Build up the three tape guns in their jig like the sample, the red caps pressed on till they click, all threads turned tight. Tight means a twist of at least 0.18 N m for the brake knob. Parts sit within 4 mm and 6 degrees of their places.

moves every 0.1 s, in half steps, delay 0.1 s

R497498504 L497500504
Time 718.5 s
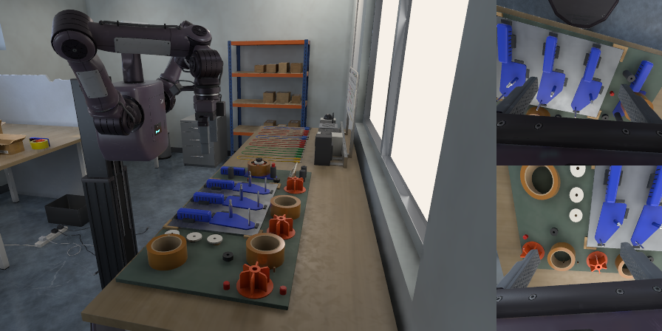C519 R473562469500600500508500600110e398491458 L458569556500600500508500600110e435482632

R497494504 L498494501
R498482501e503484501 L498484501e501486497
R498468501e504468500 L497470504e504468498
R496456502e504458500 L497458504e502458499
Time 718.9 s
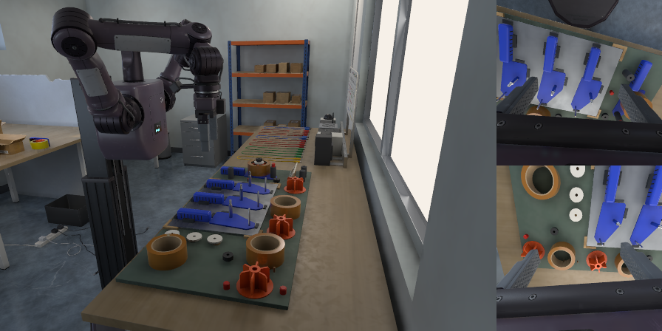C519 R473559469500600500508500600110e398489458 L458566556500600500508500600110e435480631

R497448504e503454505 L496448502e497456499
R497448504e503454505 L498448501e497458499
R496456502e504458503 L499456503e501460497
R498460501e504460500 L497462504e501460497
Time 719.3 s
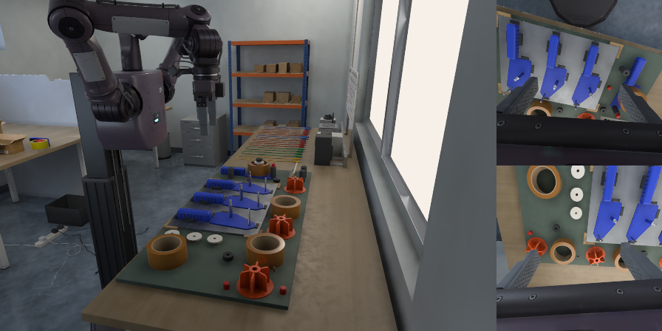C519 R473549470500600500508500600110e397479459 L458555556500600500508500600110e434471632

R499458503e504460500 L496460502e501460497
R497460504e504460500 L496460502e502460499
R497460504e504460500 L497460504e504460498
R496456502e504458503 L497458504e502460499
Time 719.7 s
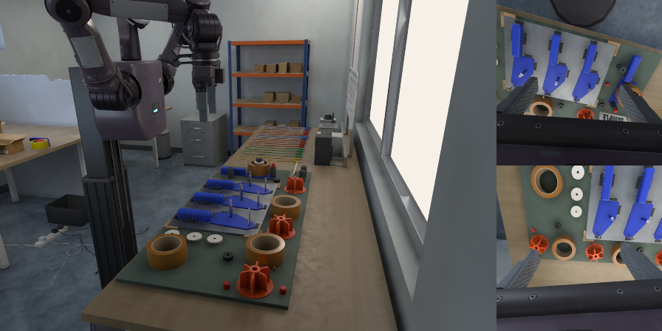C519 R473540470500600500508500600110e398471459 L458547556500600500508500600110e434462632

R496458502e504460503 L499458503e501460497
R497466504e505464497 L498466501e505462497
R499478503e506470494 L496478502e509468495
hold
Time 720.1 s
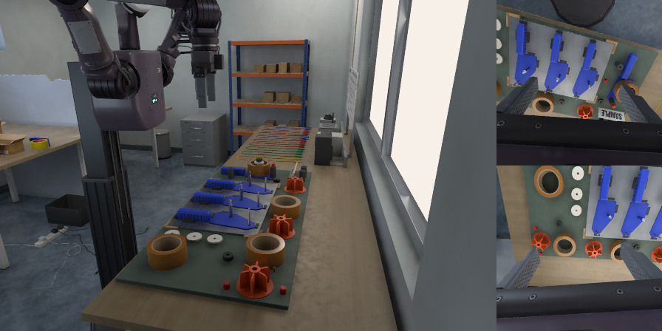C519 R473532470500600500508500600110e397462458 L458539556500600500508500600110e434453632

hold
hold
hold
hold
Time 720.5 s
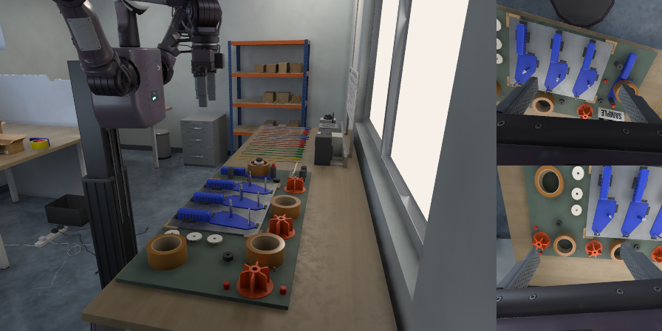C519 R473532469500600500508500600110e398460458 L458538556500600500508500600110e435451632

hold
R497496499
R498496492501500497500
R496496484503502496500
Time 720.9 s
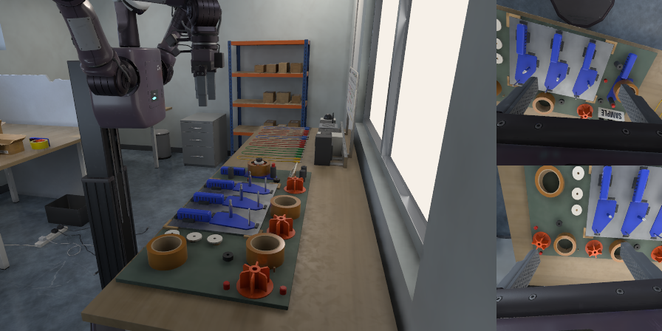C519 R473532469500600500508500600110e398460458 L458538557500600500508500600110e435451632

R496496475504502495500
R495496466505502493500
R494498460506502490500
R493502454508502489500e472522479
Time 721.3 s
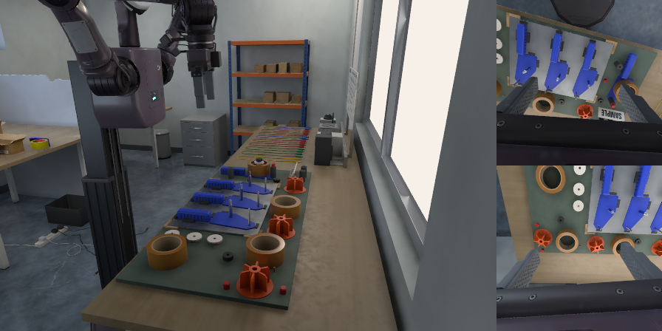C519 R473531462505600504509496599110e394463455 L458538556500600500508500600110e435451632

R490504448510502490500e470524478
R487510443511502487500e469532473
R486518441511500487500
R486526441511498487500
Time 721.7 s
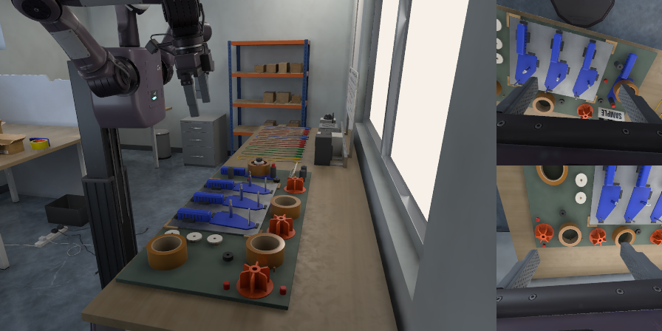C519 R471533450514598512510486599110e386469449 L458538556500600500508500600110e435451632

R485534444513498486500
R486546449513494486500
R488556454513492486500e484564467
R493566463512490489500e492572465
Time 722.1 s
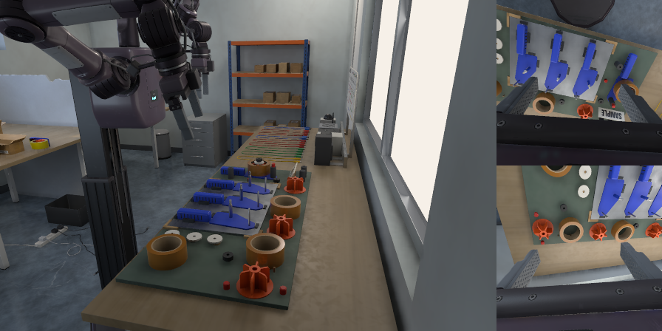C519 R468543437524594523504475597110e379480442 L458538556500600500508500600110e435451632

R497576474512488489500e501574468
R502584487512484489500e505574472
R509588500509480488500e516574475
R517590514508476489500e524574478
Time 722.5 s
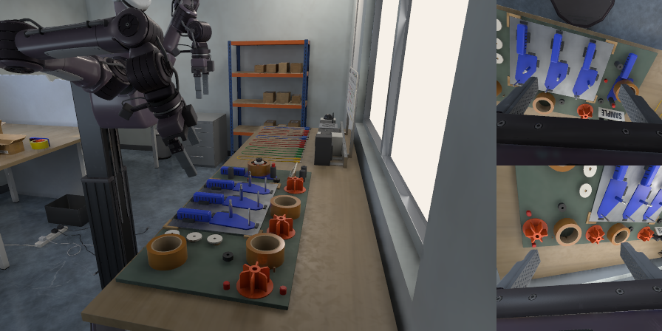C519 R468561432529589536491465593110e378497435 L458538556500600500508500600110e435451632

R523590526506472490500e538568482
R528588535502468492500e548566483
R534584541500466491500e556558490
R537576546498462492500
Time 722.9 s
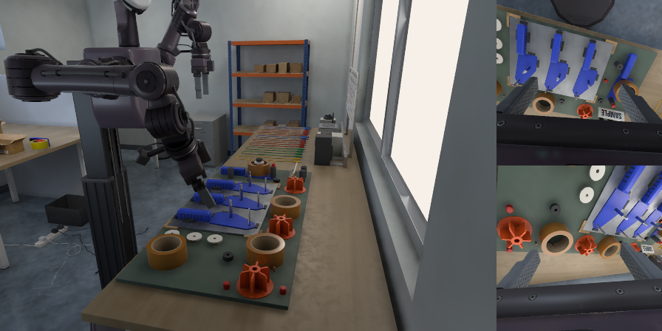C519 R475581437525585546467463587110e385512431 L458538556500600500508500600110e435451632

R535572547493460492500
R535562547491460491500e567530502 Le503500496
R536552544487458493500e572514506
R540546540484452491500e581508510
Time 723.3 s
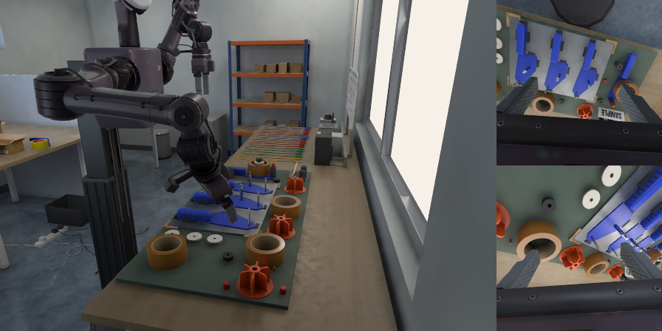C519 R483596446516586549442469575110e398521431 L458538556500600500508500600110e435451632

R538538532480454493500e575502516
R531528519478458494500e568494513
R530518509478460494500e561484519
R529508498477462495500e561480519
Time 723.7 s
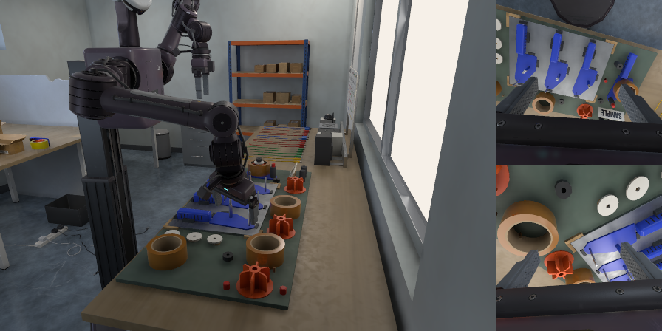C519 R491604452505592539417482553110e414521433 L458538557500600500508500600110e435451632

R527502492477464495500e556474519
R528496485475468496500e550476521
R527488478475470496500e543474520
R523484476477472496500e539472522
